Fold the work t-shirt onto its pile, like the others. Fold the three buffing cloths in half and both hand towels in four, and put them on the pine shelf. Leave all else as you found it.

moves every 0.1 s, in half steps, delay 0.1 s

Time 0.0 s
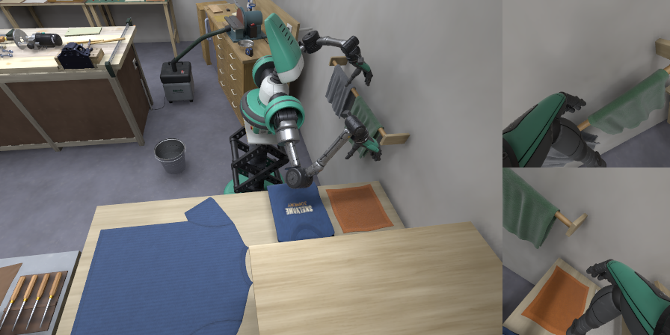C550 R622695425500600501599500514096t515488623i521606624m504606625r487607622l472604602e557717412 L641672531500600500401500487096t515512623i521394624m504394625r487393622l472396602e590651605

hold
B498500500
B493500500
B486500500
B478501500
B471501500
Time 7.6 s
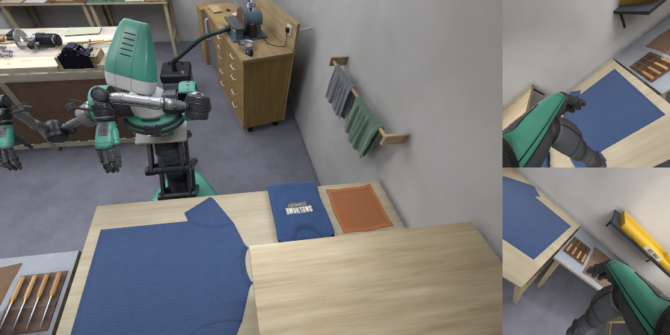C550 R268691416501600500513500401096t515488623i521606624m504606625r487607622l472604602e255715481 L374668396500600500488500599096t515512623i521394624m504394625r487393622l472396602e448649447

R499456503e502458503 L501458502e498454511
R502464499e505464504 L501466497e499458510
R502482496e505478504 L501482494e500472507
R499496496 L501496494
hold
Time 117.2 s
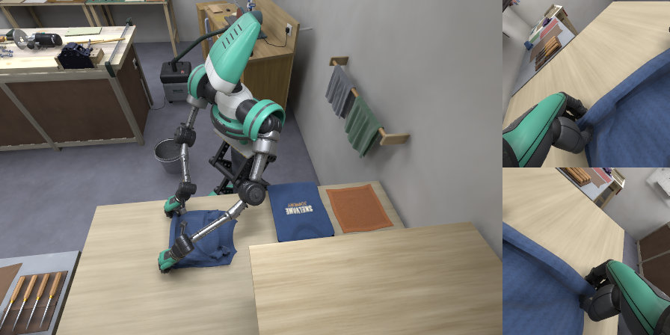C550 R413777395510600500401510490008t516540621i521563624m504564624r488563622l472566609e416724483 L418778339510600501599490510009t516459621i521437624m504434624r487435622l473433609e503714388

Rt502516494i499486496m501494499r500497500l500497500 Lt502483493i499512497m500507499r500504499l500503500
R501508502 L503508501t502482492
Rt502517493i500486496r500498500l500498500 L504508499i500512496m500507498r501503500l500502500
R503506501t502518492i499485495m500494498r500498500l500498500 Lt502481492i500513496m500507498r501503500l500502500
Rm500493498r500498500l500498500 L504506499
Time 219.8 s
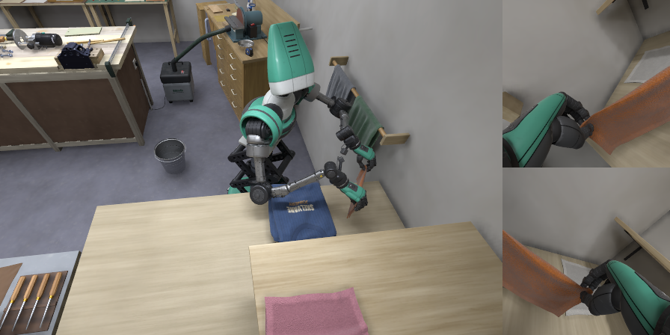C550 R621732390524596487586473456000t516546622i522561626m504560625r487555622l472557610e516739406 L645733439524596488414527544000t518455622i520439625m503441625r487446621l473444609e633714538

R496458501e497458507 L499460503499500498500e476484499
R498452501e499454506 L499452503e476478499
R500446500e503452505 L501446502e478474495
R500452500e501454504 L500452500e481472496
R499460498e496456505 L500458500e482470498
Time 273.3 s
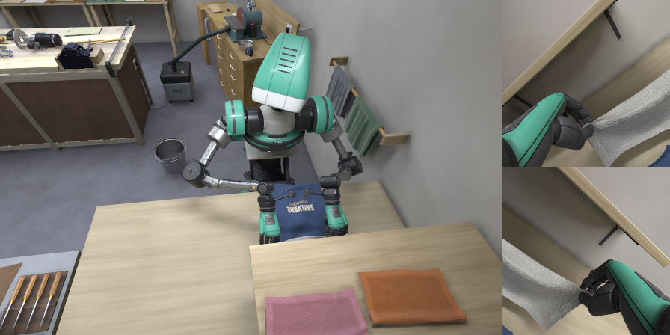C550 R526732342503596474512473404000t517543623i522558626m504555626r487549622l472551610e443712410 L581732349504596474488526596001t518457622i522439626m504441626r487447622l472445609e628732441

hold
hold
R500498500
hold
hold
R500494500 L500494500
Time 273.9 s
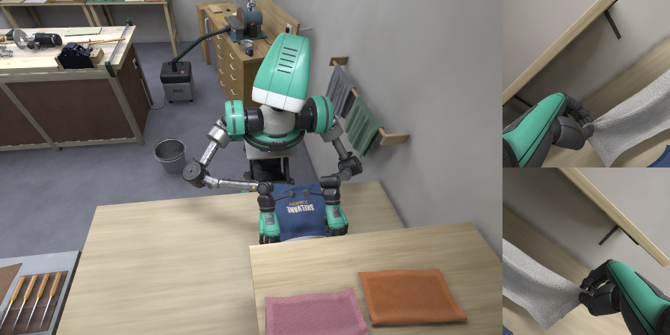C550 R526732342503596474512473404000t517543623i522558626m504555626r487549622l472551610e443712410 L581732349504596474488526596001t518457622i522439626m504441626r487447622l472445609e628732441

R500484500498500501500e506500506 L500484500e491494504
R498474501e510498512 L500472500498500501500e486484507
R499464503e513486516 L499462503e486472512
R499458503e513478516 L501458504e485466510
R501448502e513472513 L501448502e484460505
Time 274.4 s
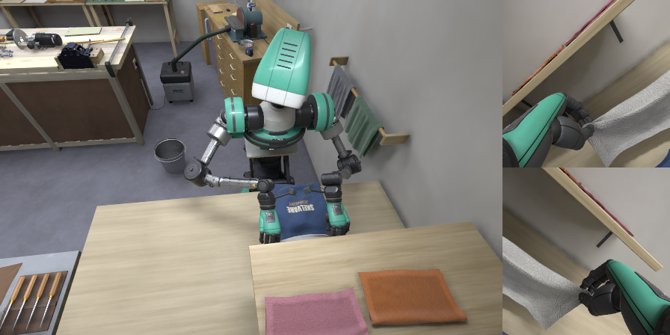C550 R525726342503596473513473405000t517543623i522558626m504555626r487549622l472551610e445711412 L581727349503596473488527596001t518457622i522439626m504441626r487447622l472445609e625729442

R500450500e512470511 L500450500e486458504
R500452500e510468512 L500454500e489458505
R500458500e509468511 L500458500499500498500e490458507
R500460500e508468512 L500458500e490460507
R500458500e507466510 L500458500e492460505
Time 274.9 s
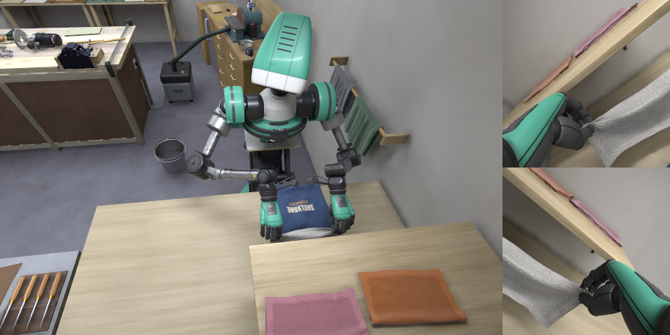C550 R525713342503596473512473405000t517543623i522558626m504555626r487549622l472551610e448703415 L581713349504596473488527595001t518457622i522439626m504441626r487447622l472445609e622717443

R500460500e507466510 L500462500e493460507
R500462500e507466510 L500462500e493460507
R500460500e507466510 L500458500e492460505
R501462502e507466510 L500460500e492460505
R500458500e508466509 L500460500e492460505
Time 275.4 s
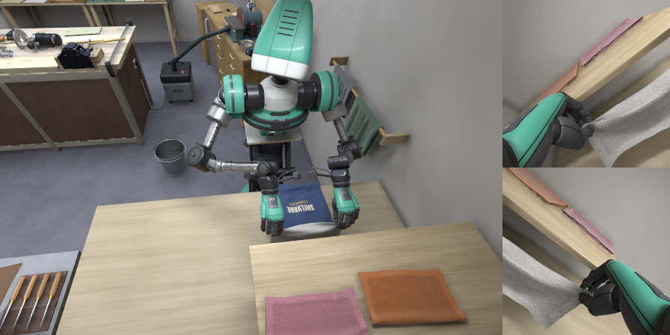C550 R525701342503596473512473405000t517543623i522558626m504555626r487549622l472551610e451693417 L581702349504596473488527595001t518457622i522439626m504441626r487447622l472445609e619706445

R500456500e507466507 L500458500e493458504
R500462500e507466507 L500460500e493460504
R500462500e507468507 L500460500e492462503
R500462500e507470507 L500462500e492464503
R498466501e507472507 L501466502e493466504
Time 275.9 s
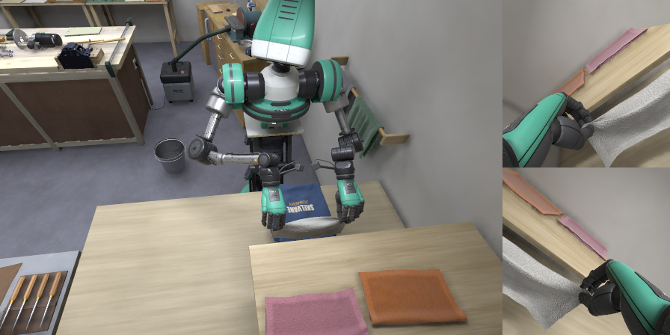C550 R526690342503596473513473405000t517543623i522558626m504555626r487549622l472551610e453684419 L581691349504596473488527595001t518457622i522439626m504441626r487447622l472445609e617695446

R500466500e510472508 L501466502e491466504
R500464500e512472507 L500464500e489464502
R500466500e511474510 L500468500e491466504
R500476500e511482510 L500476500e490472507
R500488500e511496510 L500486500e489486505
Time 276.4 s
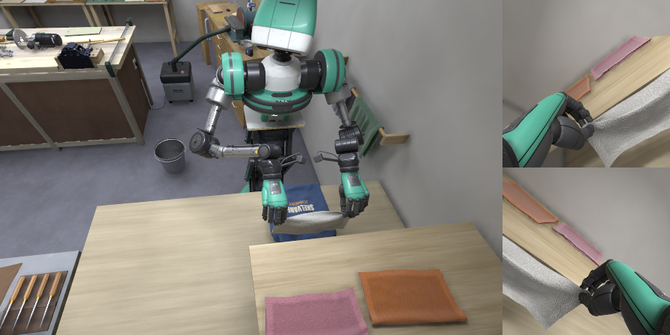C550 R525681342503596473513473405000t517543623i522558626m504555626r487549622l472551610e455676421 L581681349504596473488527595001t518457622i522439626m504441626r487447622l472445609e615686447

Re509506506 Le491498501
hold
hold
L500496500500500500500
hold
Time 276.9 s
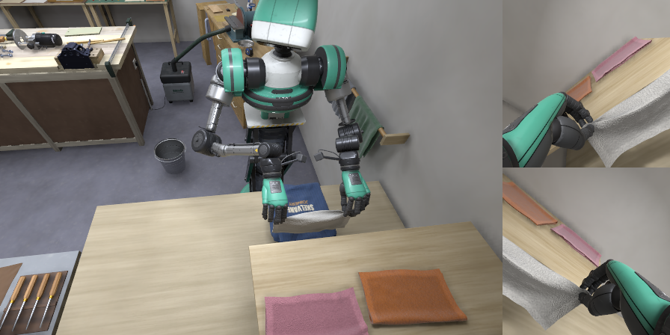C550 R525680342503596473512473405000t517543623i522558626m504555626r487549622l472551610e457676423 L581680349504596473488527595001t518457622i522439626m504441626r487447622l472445609e614685448

hold
hold
hold
hold
R490496499 L490496499
R477496498 L476496496
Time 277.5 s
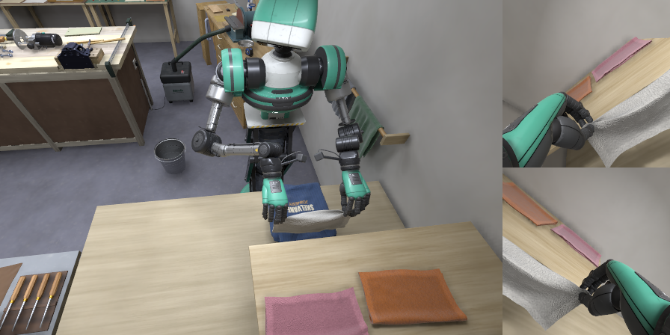C550 R525679342503596473512473405000t517543623i522558626m504555626r487549622l472551610e457676423 L581680349504596473488527595001t518457622i522439626m504441626r487447622l472445609e614684448

R462496494497502499500 L464494493498500501500
R453494490496502498500 L455492489496500501500
R452494486496500498500 L453492483494500499500
R455494479494500499500 L456494476494500499500
R465498468492500498500 L465496468493500500500
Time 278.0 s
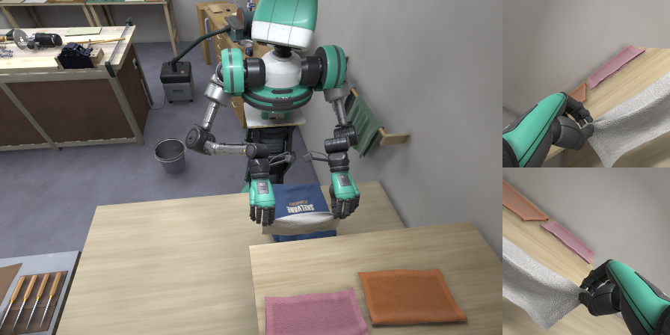C550 R515678339504595470511470405000t517543623i522558626m504555626r487549622l472551610e451676426 L570678345504595470488530595001t518457622i522439626m504441626r487447622l472445609e608684444

R475500462490500499500 L474498460488500500500e494484480
R483500456488502500500 L485500455487502499500e508478480
R491498453487502499500 L495500453487502499500e502480482
R498500453487500499500 L500500452488500500500e496486486
R501502454487500499500 L503502453488500500500e494488487
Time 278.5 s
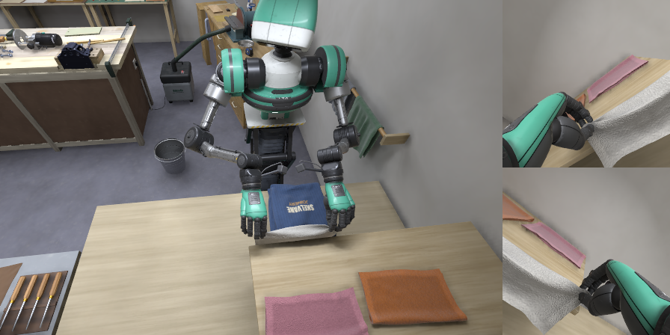C550 R510678327505592461510461409000t517543623i522558626m504555626r487549622l472551610e449675426 L565678333505592461489539592001t518456622i522439626m504441626r487447622l472445609e605679438

R504508455487500499500 L504508452486500500500e502486489
R506512455486500497500 L505514453484500498500e511484491
R505518456484500498500 L509518456484500498500e504488492
R505520456486500500500 L509520456486500500500
R505520456486502500500 L506518455486500500500
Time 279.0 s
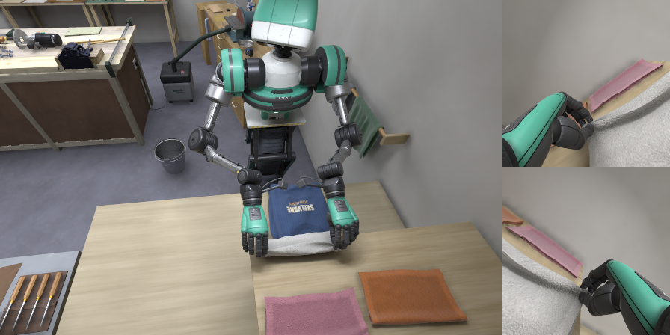C550 R511682314506587450510450414000t517544623i522558626m504555626r487549622l472551610e454675424 L566682320506587451490550586001t518456621i522439626m504441626r487447622l472445609e605676435

R506520455484502498500 L508520454484500498500
R505520453486500497500 L509520456484500498500
R505518456486500497500 L508518457487500499500
R504514466487500499500 L507514464490500499500
R504510476491500501500 L505510475490500499500
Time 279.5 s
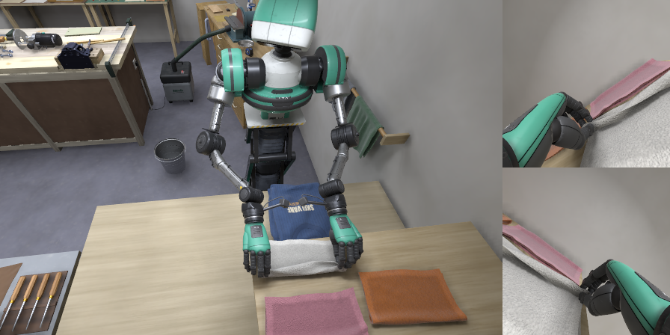C550 R513687301507580440509440421000t517544623i522558626m504555626r487549622l472551610e461676421 L568687307507580441491560580001t518455621i522439626m504441626r487447622l472445609e600674432

R501504487 L502506489
hold
R499498503499500498500
hold
R500500500
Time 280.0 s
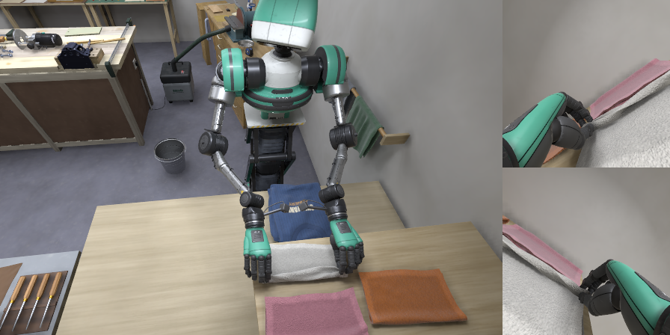C550 R513688299507578438509437423000t517544623i522558626m504555626r487549622l472551610e464676421 L568688305507578438491563577001t518455621i522439626m504441626r487447622l472445609e598673432

hold
Lt500483492i498517494
R499498498t501517492i498485494m500493496r500502500l500501500 L502498499t499488495i498514495m500507497
R501496497t499503498i499493497m500498498r500506500l500505500 Lt499490497i499513496
R501496494t498489501i500502499m500506499r500509500l500511500 L501496497t499495499i500509497m500504498r500498500l500498500
R500496493t498492502i500499499m501502500l500506500 L501496494t498504501i500505498m501501499r500495500l500495500
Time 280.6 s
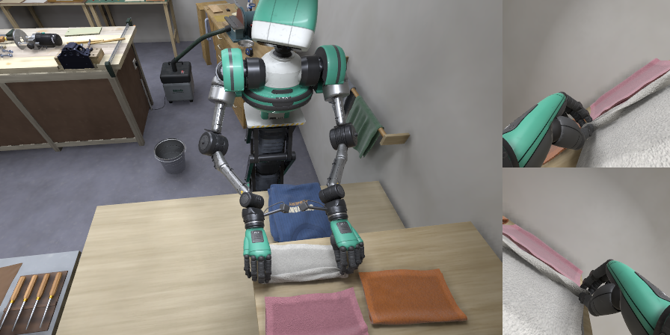C550 R513688298508578438509437423000t516543623i521559626m503556626r487552622l472553610e464676420 L569688305507578438491563577001t517456622i521439626m503441626r487447622l472445609e598673431

R500496493t498487502i500504499m501508500r500507499l500506499 L502494492t497515502i500496499m501494499r500487500l500489500
R502496492i500503500m500504500r500505500l500505500 L502494492t497510502i500501500m500499500r500495500l500495500
R502496492t499486500i500508500m500508500r500509500l500510500 L501494494t498513501i500494500m500494500r500493500l500493500
R500498493t500486500i500508500m500507500r500509500l500509500 L499498496t500510500i500493500m500493500r500493500l500492500
R501500490t500487500i500506500l500507500 L499498496t500507500
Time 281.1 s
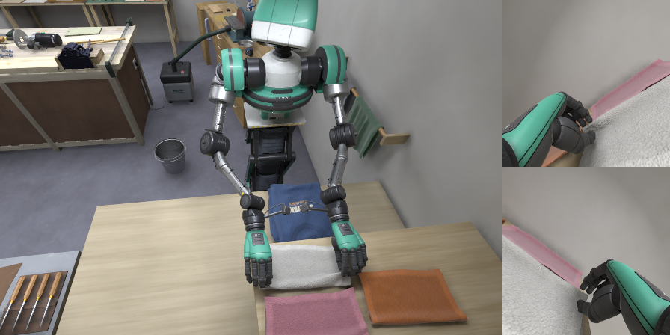C550 R513687296507578438509437422020t515529624i521563625m504564625r487563622l472565609e466674419 L569687303507578438491563577016t515469624i521438626m504438625r487437622l472436609e597671430

R501502490 L499498496
R502504492 L499500496
R501506490 L501500494
R500506488t501497501 L500500493
R500506488t501498501 L500500493
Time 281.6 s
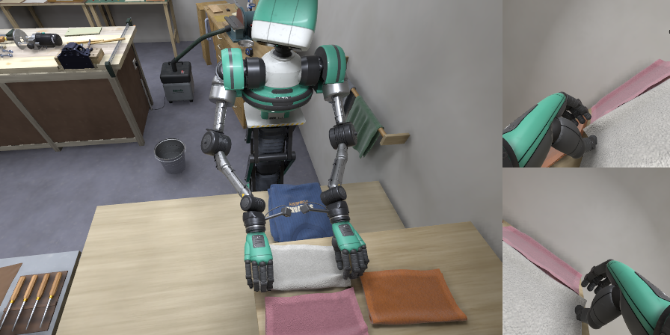C550 R514686294507578438509437423034t514520624i521569625m504570625r487570621l472572609e468672417 L569686302507578438491563577030t515475624i521431625m504431625r487430622l472428609e597670429

R501506487t501499501 L500502493
R502506489t500499501 L503502493
R501506490t500499501 L501500494
R501506490 L500500493
R501506490t500499500
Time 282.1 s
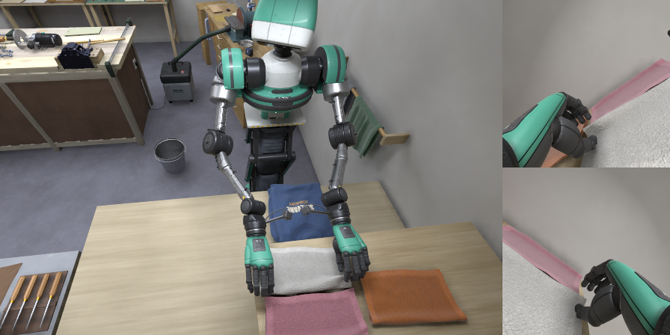C550 R514686291507578438509437423032t515522625i521569625m504570625r487570621l472572609e470670416 L569686300507578438491563577030t515476624i521431625m504431625r487430622l472428609e596669428

L501500494
R499504496t500499500
hold
hold
Lt501501500
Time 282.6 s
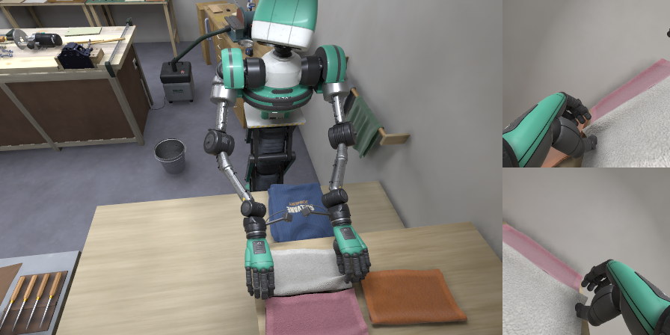C550 R514686290507578438509437423030t515524624i521569625m504570625r487570621l472572609e471669415 L569686300507578438491563577030t515476624i521431625m504431625r487430622l472428609e595668428

R500504500
R501504502 L498502501
R499504503 L499504503
R498506508t500498501 L499504506
R498506511 L498504508
R499504513 L499502510t500501501
R499502513t500495501 L499502510
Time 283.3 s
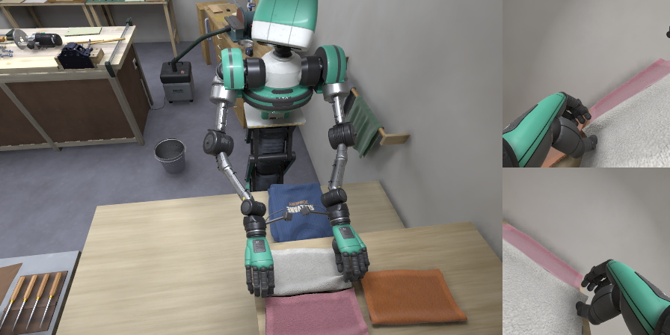C550 R514687291507578438509437423027t515527624i521569625m504570625r487570621l472572609e470671416 L569687301507578438491563577029t516475624i521431625m504431625r487430622l472428609e596669429

R497502509t500494501 L500502507
R497504507 L501500504
Rt500494500 L499500503t499503500
Rt500493500 Lt499504500
hold
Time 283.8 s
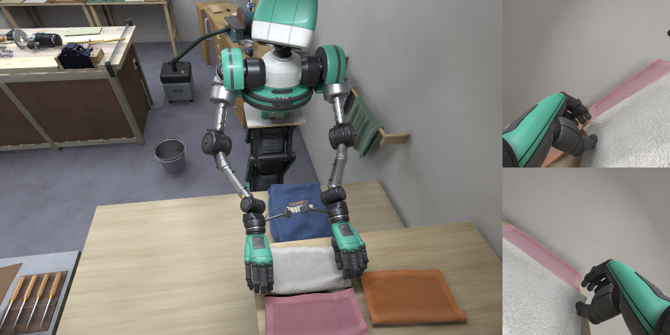C550 R514687293507578438509437423028t515526624i521569625m504570625r487570621l472572609e468672417 L569687302507578438491563577028t515474624i521431625m504431625r487430622l472428609e597671430

Rt499493501
Rt499493501
R498496501 L500494500t499504501
R498486501t499493501 L500484500
R499478506e486494497 L499472503
R500474514t500496501 L500464507t500501500
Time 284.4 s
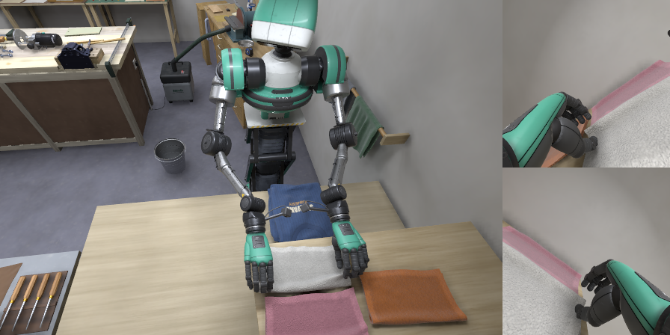C550 R514685294507578438509437423034t514521625i521569625m504570625r487570621l472572609e468672417 L569685302507578438491563578032t515478625i521431625m504431625r487430622l472428609e597671430

R499480527t501502500 L498466516t500498499e519496500
R499488539t501505499 L497474521e520502506
R498492544 L498484525
R498498544 L497488528t500499500
R500500543t500501500 L495488529
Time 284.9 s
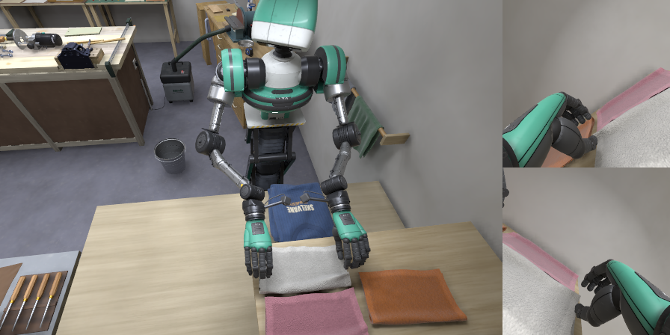C550 R513681303507578438508437423031t515523624i521569625m504570625r487570621l472572609e461675421 L568678307507578438491563577030t515476624i521431625m504431625r487430622l472428609e601671431

R498504544t500501500 L496488531
R497508543 L497490535
R497512540 L494490538
R500512533 L496492534
R499512524 L498494525
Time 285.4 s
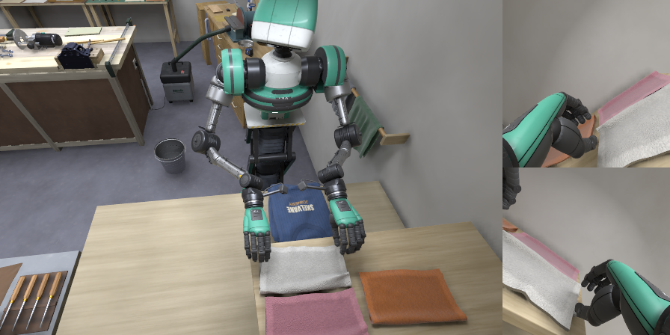C550 R512683314508578438508437423030t515524624i521569625m504570625r487570621l472572609e455681428 L567675317507578438491563577030t515476624i521431625m504431625r487430622l472428609e605676435

R499508513 L497500514
R501504504 L498500504
hold
hold
hold
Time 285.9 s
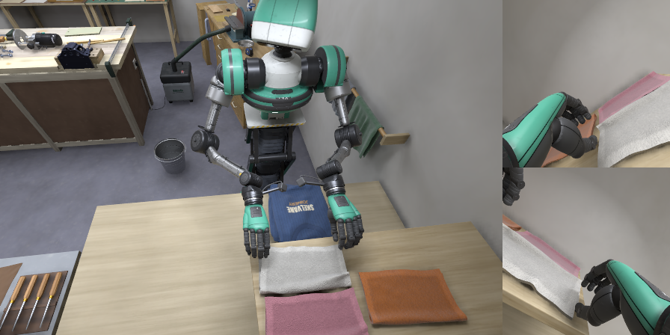C550 R512684316507578438508437422030t515524624i521569625m504570625r487570621l472572609e454683430 L567675319507578438491563577030t515476624i521431625m504431625r487430622l472428609e606678437

hold
hold
R501500502
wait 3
L503506501
R503500501 L506514501
R504500499 L509522499
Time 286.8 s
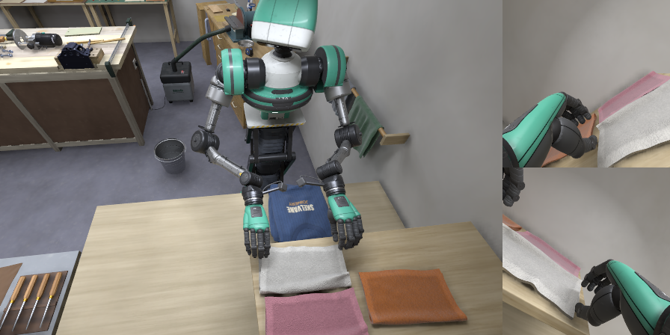C550 R512685317508578438508437422030t515524624i521569625m504570625r487570621l472572609e454683430 L567676319507578438491563577030t515476624i521431625m504431625r487430622l472428609e606678437

R504502499 L509526499
R504502499 L509530499
R504504499 L509530499
R504506499e499496498 L506530498
R504510499 L506530498
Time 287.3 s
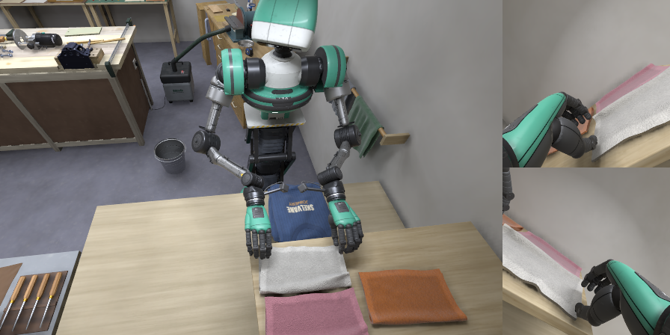C550 R514685316508578438508437422030t515524624i521569625m504570625r487570621l472572609e455683430 L569683319507578438491563577030t515476624i521431625m504431625r487430622l472428609e607680439

R502508499 L503524498
R501508502 L503518498
R501504502
R500502500
hold
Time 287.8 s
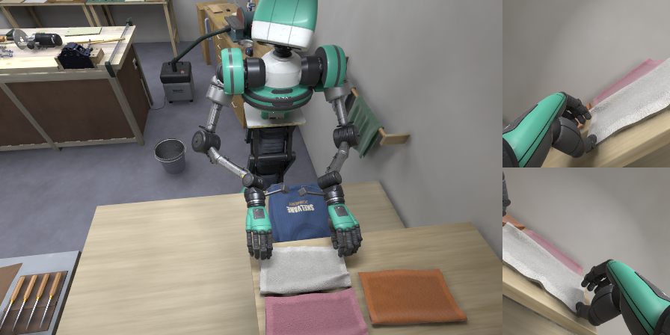C550 R514687317508578438508437423029t515526624i521569625m504570625r487570621l472572609e455683430 L570688319507578438491563577028t515474624i521431625m504431625r487430622l472428609e607681441

Rt500498501 Lt500502500
Lt500503500
R501500497t500497501 L501502497
R498502494 L499502496
R499502491 L500502493t500504501
R500502488 L500502488
R500502488 L501502487
